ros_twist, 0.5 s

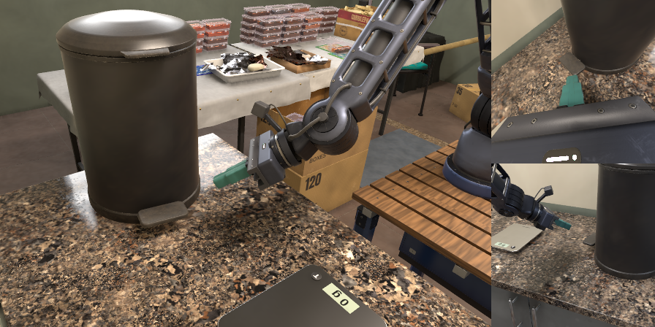R 315 707 124, 55 63 -55, 76 -65 1, 0. Camera -191 1058 537, 67 -54 -52, -61 -79 4

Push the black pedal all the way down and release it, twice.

twist: {linear: {x: 0.003, y: 0.006, z: -0.003}, angular: {x: 0.00, y: 0.00, z: 0.01}}
gripper: {position: 0.000}
